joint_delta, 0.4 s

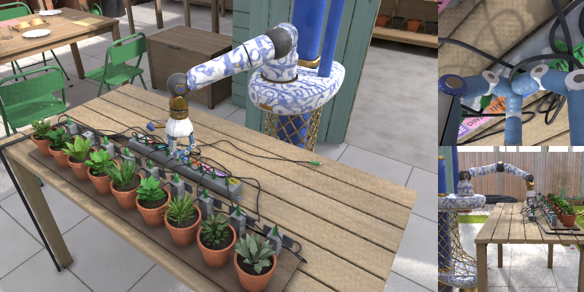R joints -29 74 -66 77 -107 -65 -63, 647 -52 63, 12 -1 -99, -93 -34 -11, 0, tips 0 -3 132, 11 3 128, -4 6 132. Torso joints 565. Base. Camera 1261 596 736, -64 -50 -58, -60 80 -1

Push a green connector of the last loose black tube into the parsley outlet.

R516518511469503500513511t500517486i480492488m521485478 T499 B500500500
